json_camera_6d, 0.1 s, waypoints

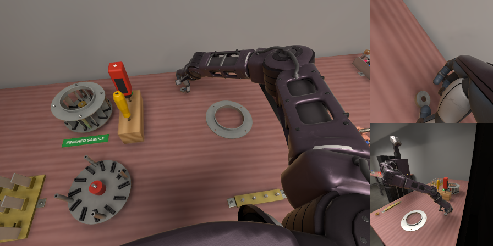R -9 -155 737, 0 55 84, -48 -74 48, 24, tips 13 14 90, 13 64 91, 5 37 62, -9 34 56, -18 33 50. Base. Head -14 56. Camera 550, 0 -55 -83
{"arm": {"position": [-0.009, -0.155, 0.737], "rotation": [-0.880, 0.397, -0.261, -0.475, -0.735, 0.484], "gripper": 0.024, "thumb": [0.013, 0.014, 0.090], "index": [0.013, 0.064, 0.091], "middle": [0.005, 0.037, 0.062], "ring": [-0.009, 0.034, 0.056], "little": [-0.018, 0.033, 0.050]}, "base": [0.000, 0.000, 0.000], "head": [-0.236, 0.986]}

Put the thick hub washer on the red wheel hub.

{"arm": {"position": [-0.009, -0.150, 0.746], "rotation": [-0.880, 0.397, -0.261, -0.475, -0.735, 0.484], "gripper": 0.024, "thumb": [0.013, 0.014, 0.090], "index": [0.013, 0.065, 0.091], "middle": [0.005, 0.037, 0.062], "ring": [-0.009, 0.034, 0.055], "little": [-0.018, 0.033, 0.049]}, "base": [0.001, 0.001, 0.001], "head": [-0.236, 0.986]}
